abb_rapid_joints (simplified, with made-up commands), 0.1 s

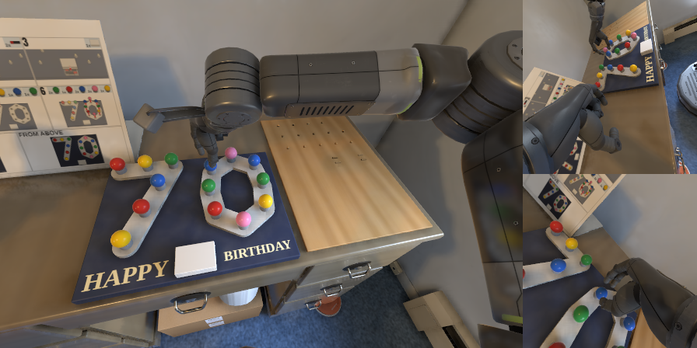R joints 127 26 -101 105 72 -68 71, 569 -20 83, 0 0 -100, 97 25 0, 29, tips 16 25 124, 24 68 126, 5 69 126, -10 42 57, -22 41 51. L joints 99 82 -55 108 118 -85 -31, 440 343 153, 0 0 -100, -47 88 0, 32, tips 16 -15 108, 16 -79 109, 6 -44 74, -10 -40 66, -21 -39 59. Torso joints 110. Base. Head -15 33. Camera 224 -21 410, 62 -22 -75, -25 -97 8
T_ROB_R: MoveAbsJ [126.7,26.2,-101.3,104.9,71.9,-67.8,70.5], v10, fine, tool0;
T_ROB_R: g_MoveTo 28.8;
T_ROB_R: Set_thumb [15.9,24.9,124.4];
T_ROB_R: Set_index [24.4,68.5,125.7];
T_ROB_R: Set_middle [5.5,69.0,125.8];
T_ROB_R: Set_ring [-9.9,42.5,56.9];
T_ROB_R: Set_little [-21.8,41.3,51.2];
T_ROB_L: MoveAbsJ [98.9,82.4,-54.6,107.7,118.3,-85.0,-31.1], v10, fine, tool0;
T_ROB_L: g_MoveTo 31.7;
T_ROB_L: Set_thumb [15.8,-14.7,108.0];
T_ROB_L: Set_index [15.7,-79.1,109.2];
T_ROB_L: Set_middle [6.0,-43.6,73.8];
T_ROB_L: Set_ring [-9.8,-40.0,66.1];
T_ROB_L: Set_little [-21.1,-39.0,59.3];
Set_torso [109.8];
Set_base [0.0,0.0,0.0];
Set_head [-15.1,32.6];

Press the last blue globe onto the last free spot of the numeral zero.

T_ROB_R: MoveAbsJ [130.5,27.6,-99.7,104.9,76.8,-69.5,67.8], v300, fine, tool0;
T_ROB_R: g_MoveTo 44.7;
T_ROB_R: Set_thumb [15.0,17.1,124.3];
T_ROB_R: Set_index [24.4,77.0,125.7];
T_ROB_R: Set_middle [5.5,76.8,125.7];
T_ROB_R: Set_ring [-9.9,40.5,63.9];
T_ROB_R: Set_little [-20.8,39.3,57.2];
T_ROB_L: g_MoveTo 31.8;
T_ROB_L: Set_thumb [15.9,-14.2,108.7];
T_ROB_L: Set_index [15.8,-79.7,109.1];
T_ROB_L: Set_middle [6.0,-43.6,73.9];
T_ROB_L: Set_ring [-9.8,-40.1,66.1];
T_ROB_L: Set_little [-20.8,-38.9,59.3];
Set_base [0.0,-0.2,0.0];
Set_head [-15.1,32.5];
